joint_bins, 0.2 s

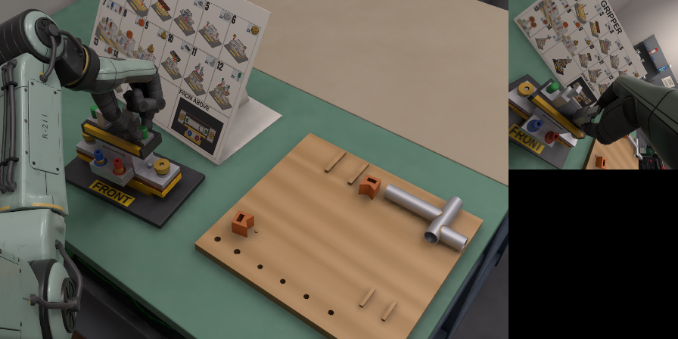R joints -29 19 97 -33 -91 26, 626 172 156, -3 -26 -96, 98 -17 1, 0, tips 19 43 148, 22 70 149, 9 54 76, -13 51 68. Torso joints 807. Base. Camera 15 -265 819, 64 25 -73, 36 -93 -1

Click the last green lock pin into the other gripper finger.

128 128 126 128 130 129 0 126 121 131 127 134 131 128 128 128 128 128 128 128 128 128 128
